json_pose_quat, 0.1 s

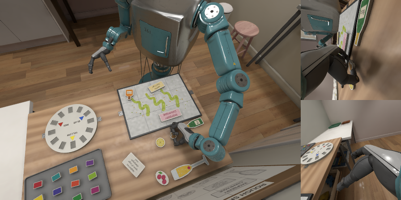R 445 -191 44, 62 51 -59, 58 -81 -9, 96, tips 15 -12 123, 21 106 124, 4 106 125. L 546 350 7, 38 -41 -83, 74 67 1, 18, tips 17 -23 106, 17 -68 107, 6 -44 71. Base. Camera 734 329 676, -40 -23 -89, -53 84 2
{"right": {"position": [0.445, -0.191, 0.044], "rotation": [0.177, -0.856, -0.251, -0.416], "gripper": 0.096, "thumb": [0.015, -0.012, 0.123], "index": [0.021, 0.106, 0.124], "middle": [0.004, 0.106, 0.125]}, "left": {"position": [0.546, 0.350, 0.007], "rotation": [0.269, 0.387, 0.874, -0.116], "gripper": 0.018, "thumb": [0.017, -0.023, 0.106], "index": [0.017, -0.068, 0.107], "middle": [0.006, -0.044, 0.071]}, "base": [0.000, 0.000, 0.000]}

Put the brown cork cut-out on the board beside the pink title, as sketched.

{"left": {"position": [0.546, 0.350, 0.017], "gripper": 0.014, "thumb": [0.017, -0.024, 0.106], "index": [0.018, -0.063, 0.106], "middle": [0.006, -0.044, 0.068]}}
